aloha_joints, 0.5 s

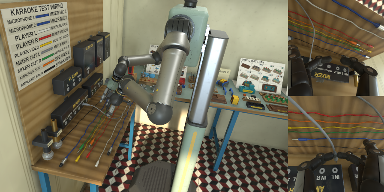R joints 24 16 -51 94 -53 -71 6, 499 -9 114, 37 9 -92, -18 98 2, 7, tips 0 -15 130, 23 77 145, 0 9 131, -23 77 145. L joints -5 45 -37 127 -23 -78 8, 405 216 153, 47 10 -88, -35 93 -8, 20, tips 0 20 129, 23 -99 132, 0 -18 131, -23 -102 129. Torso joints 936. Base. Camera 12 1140 821, 17 -86 -48, -97 -24 9
[-0.084, 0.787, -0.649, 2.214, -0.402, -1.355, 0.135, 0.16, 0.000, 0.020, 0.129, 0.023, -0.099, 0.132, 0.000, -0.018, 0.131, -0.023, -0.102, 0.129, 0.427, 0.288, -0.893, 1.639, -0.933, -1.238, 0.104, 0.05, 0.000, -0.015, 0.130, 0.023, 0.077, 0.145, 0.000, 0.009, 0.131, -0.023, 0.077, 0.145, 0.936, 0.000, 0.000, 0.000]

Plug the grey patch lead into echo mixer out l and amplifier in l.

[-0.247, 0.468, -0.290, 2.189, -0.627, -1.512, -0.057, 0.16, 0.000, 0.020, 0.129, 0.023, -0.103, 0.129, 0.000, -0.018, 0.130, -0.023, -0.102, 0.130, 0.455, 0.276, -0.890, 1.597, -0.928, -1.216, 0.087, 0.00, 0.000, -0.004, 0.123, 0.023, 0.077, 0.146, 0.000, -0.006, 0.121, -0.023, 0.077, 0.146, 0.936, 0.000, 0.000, 0.000]
